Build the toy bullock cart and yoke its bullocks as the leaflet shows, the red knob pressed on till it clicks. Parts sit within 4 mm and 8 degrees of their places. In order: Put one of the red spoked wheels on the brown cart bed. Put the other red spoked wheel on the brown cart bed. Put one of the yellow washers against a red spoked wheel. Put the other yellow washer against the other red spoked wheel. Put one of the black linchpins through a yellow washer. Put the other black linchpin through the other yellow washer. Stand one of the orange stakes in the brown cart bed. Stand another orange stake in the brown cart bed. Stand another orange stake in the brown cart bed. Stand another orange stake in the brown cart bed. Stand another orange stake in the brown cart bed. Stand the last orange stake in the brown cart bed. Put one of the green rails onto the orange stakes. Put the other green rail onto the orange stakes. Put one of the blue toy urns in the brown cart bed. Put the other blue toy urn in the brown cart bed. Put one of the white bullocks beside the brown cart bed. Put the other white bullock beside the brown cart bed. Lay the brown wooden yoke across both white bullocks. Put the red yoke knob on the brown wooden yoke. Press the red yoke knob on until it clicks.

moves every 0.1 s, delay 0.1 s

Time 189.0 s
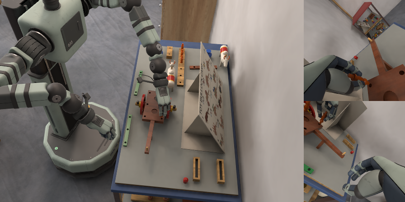C551 R462746403508600497594491466017t513524605i519555606m505554606r491533555e368686401 L515760440504598482478518596008t513471605i520451605m506450606r492465551e482677525

L500500501503500499500
Lt499493498m499505498
L500499502501500500500
hold
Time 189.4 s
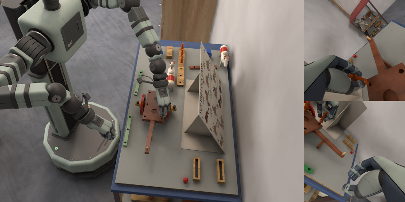C551 R462746403508600497594491466017t513524605i519555606m505554606r491533555e368686401 L515761440504599485478515596008t512471605i520451605m505450606r492465551e481677524

hold
L499501501
L499502501499500500500
L499504501
L499505502
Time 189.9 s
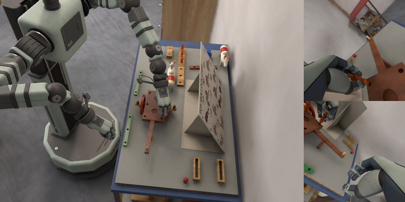C551 R462746403508600497594491467017t513524605i519555606m505554606r491533555e368686401 L515761440504599485478515596008t512471605i520451605m505450606r492465551e481678524

L499508502
L499509502
L499506501
L499502501
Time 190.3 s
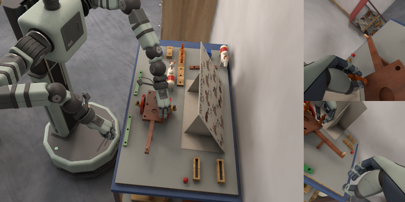C551 R462746403508600497594491467017t513524605i519555606m505554606r491533555e368686401 L515765440504599485478516596008t512471605i520451605m505450606r492465551e482680523

hold
hold
Lt500495498i500502499m500503498
Lt500498500i500501500m500501500
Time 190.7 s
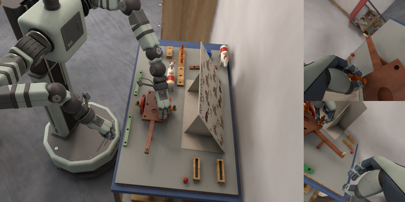C551 R462746403508600497594491467017t513524605i519555606m505554606r491533555e368686401 L515765440504599485478516596008t512471605i520451605m505450606r492465551e482680523

Lt500501500i500499500m500499500
hold
Li500499500m500499500
Lt500501500i500498500m500499500
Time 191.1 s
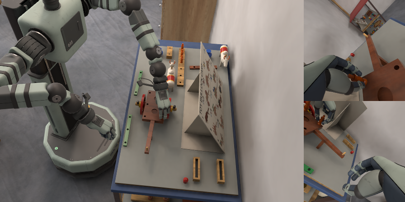C551 R462746403508600497594491466017t513524605i519555606m505554606r491533555e368686401 L515765440504599485478516596011t512472605i520450605m505449606r492465551e482680523

Lt500503500i500496500m500497500
Lt500506500i500494500m500494500r500500501
Lt501506499i500494500m500494499r500501503
Lt501504499i500497500m500497499
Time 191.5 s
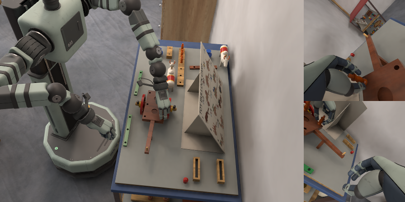C551 R462746403508600497594491467017t513524605i519555606m505554606r491533555e368686401 L515765440504599485478516596020t512477605i520444605m505444606r492466552e482680523

Lr500500503
Lr500500502
hold
hold
L499490503
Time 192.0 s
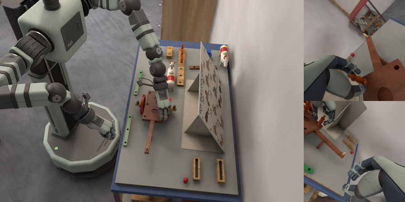C551 R462746403508600497594491467017t513524605i519555606m505554606r491533555e368686401 L515765440504599485478516596023t513479604i520443605m505443605r492466555e482680523

L498480505t500502500i500498500m501498500
L498473509
L497475514501499500500
L498480528501497501500m500499500
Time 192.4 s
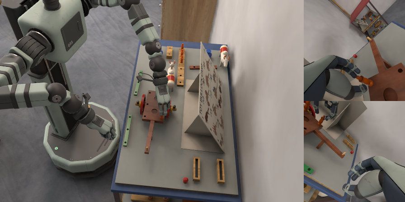C551 R462746403508600497594491467017t513524605i519555606m505554606r491533555e368686401 L515756443505599485477515596026t512480604i520441605m506441605r492466555e480672526

L497486542502495501500e501471526
L497489552502494501500
L497490555502494501500
L498492555502494501500
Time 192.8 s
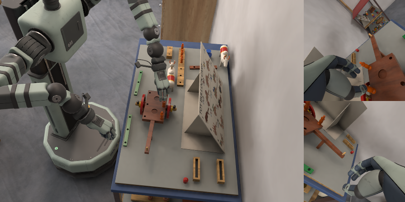C551 R462746403508600497594491467017t513524605i519555606m505554606r491533555e369686401 L514751463504599488469513594027t512480604i520441605m505441605r492466555e480659539

L499495555503493501500
L501497555503493501500
L504498555503493501500
L508499555502493502500
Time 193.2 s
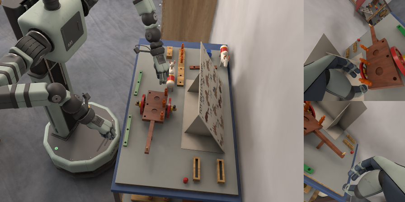C551 R462746403508600497594491466017t513524605i519555606m505554606r491533555e368686401 L515750485504600492460509591027t512480604i520441605m505441605r492466555e479651552

L512500555502494502500
L516500554502494502500
L520500552502494502500
L523502550502494501500
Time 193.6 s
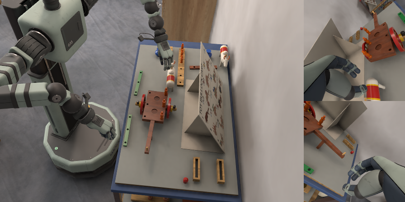C551 R462746403508600497594491467017t513524605i519555606m505554606r491533555e368686401 L522750507502600495452505587027t512480604i520441605m505441605r492466555e480649566

L526505548502494501500
L527511547502494501500
L526517546502494502500
L526521544502494502500
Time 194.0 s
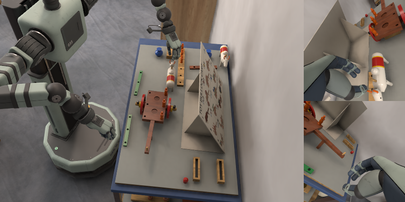C551 R462746403508600497594491466017t513524605i519555606m505554606r491533555e368686401 L533754526501600498444502583027t512480604i520441605m505441605r492466555e483653575

L526524542502494501500
L524525540502495501500
L522524536501496501500
L515522526501497501500
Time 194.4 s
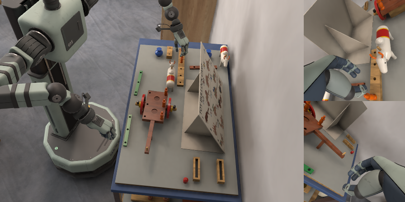C551 R462746403508600497594491467017t513524605i519555606m505554606r491533555e368686401 L544764542498600500439499579027t512480604i520441605m505441605r492466555e489662581

L508519515
L503511506500499500500
hold
hold
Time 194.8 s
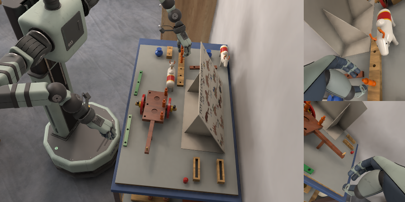C551 R462746403508600497594491467017t513524605i519555606m505554606r491533555e368686401 L546770546498600500437498578027t512480604i520441605m505441605r492466555e492667582

hold
hold
hold
L499507500
L499514500
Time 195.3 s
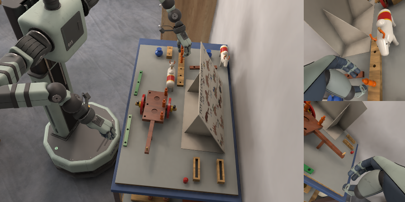C551 R462746403508600497594491467017t513524605i519555606m505554606r491533555e368686401 L546770546498600500437498578027t512480604i520441605m505441605r492466555e492668582

L499519500
L500518500
L500517500500499499500
L500515500
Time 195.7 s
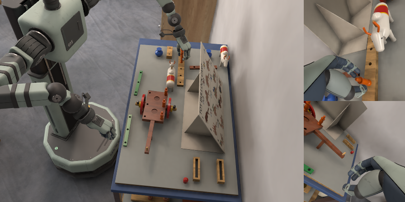C551 R462746403508600497594491467017t513524605i519555606m505554606r491533555e368686401 L546777545498600501437498578027t512480604i520441605m505441605r492466555e495673581

L499509500
hold
hold
Lt500499500i500502500m500502500
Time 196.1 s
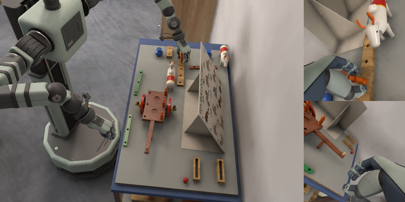C551 R462746403508600497594491467017t513524605i519555606m505554606r491533555e368686401 L546781545498600501436499577027t512480604i520441605m505441605r492466555e496675581

Lt500495500i500506500m500506500
hold
Li500506500m500506500
Lt500496500i500506500m500506500
Li500506500m500506500
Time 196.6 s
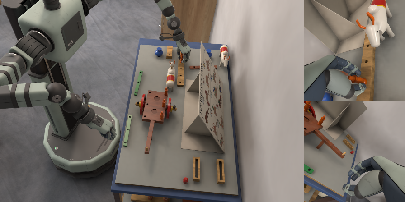C551 R462746403508600497594491466017t513524605i519555606m505554606r491533555e368686401 L546781545498600501436499577016t513476604i520448606m505448606r492466555e496675581

Lt500496500i500506499m500506499
Lt500496500i500506499m500506499
Lt500499500i500504500m500501500
Lt500495499i499502500m500502499r500500499
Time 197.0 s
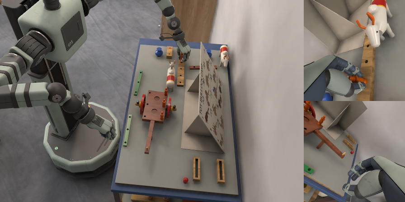C551 R462746403508600497594491467017t513524605i519555606m505554606r491533555e368686401 L546781545499600501436499577008t513474605i520454605m506453606r492466555e496675581

L499500501i499501499r500500498
hold
Lr500500498
hold
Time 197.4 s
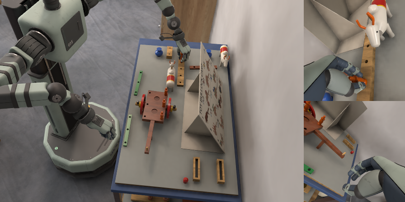C551 R462746403508600497594491467017t513524605i519555606m505554606r491533555e368686401 L546781545499600501436499577008t512474605i520453605m506452606r492466553e496675581

hold
L499492501r500499498
L499484500
L495477498500501500500
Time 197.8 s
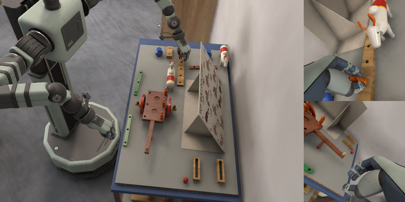C551 R462746403508600497594491467017t513524605i519555606m505554606r491533555e368686401 L547778545499600501436499577008t512474605i520453605m506452606r492465551e495673581

L490473496
L483464493500502500500
L476458489500503500500e478464504
L469457484500504500500e475463502
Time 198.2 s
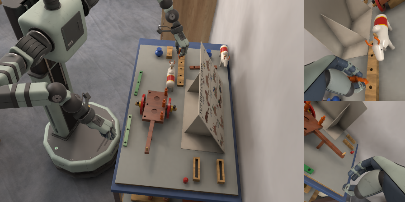C551 R462746403508600497594491467017t513524605i519555606m505554606r491533555e368686401 L540764542499600501439499579008t512474605i520453605m506452606r492465551e488661582

L466461478500505500500
L464472470500506500500
L462483463500507501500
L462493459500508501500
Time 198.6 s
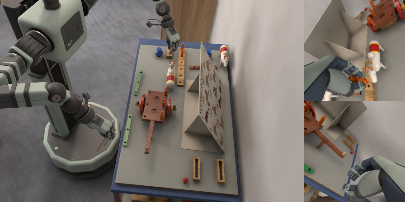C551 R462746403508600497594491466017t513524605i519555606m505554606r491533555e368686401 L525752531499600501445499584008t512474605i520453605m506452606r492465551e479648578

L463498457500508500500
L465500455499509500500
L467499454499510501500
L470499452499510501500
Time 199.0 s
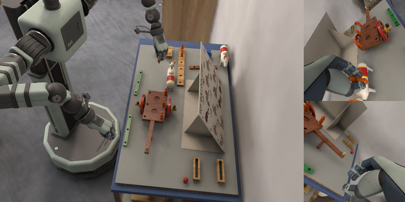C551 R462746403508600497594491466017t513524605i519555606m505554606r491533555e369686401 L511751512498600501456499590008t512474605i520453605m506452606r492465551e477646567

L474499450500510500500t501495499
L477500448500510500500
L480501448500509500500
L491507452499509500500
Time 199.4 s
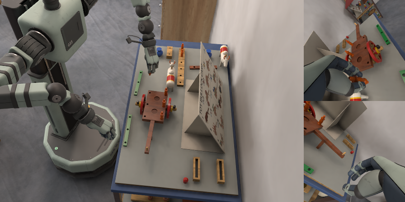C551 R462746403508600497594491466017t513524605i519555606m505554606r491533555e369686401 L501752491498600502469498595008t513473605i520453605m506452606r492465551e475647551

L502514458499508500500
L508519472499505500500
L507519486499503500500
L503512496
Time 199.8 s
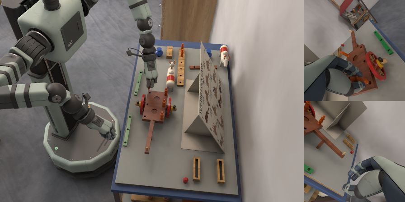C551 R462746403508600497594491467017t513524605i519555606m505554606r491533555e369686401 L502759478498600501477499597008t513473605i520453605m506452606r492465551e479655541

hold
hold
hold
L500500501501500499500
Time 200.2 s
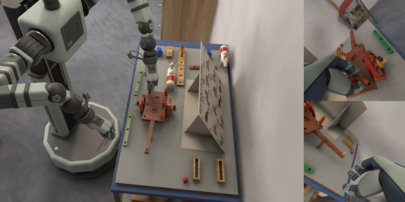C551 R461746403508600497594491467017t513524605i519555606m505554606r491533555e368686401 L502760477498600501478499598008t513473605i520453605m506452606r492465551e479656541

L500501501502500498500
L500501501502500498500
L499501501502500498500
L499501501
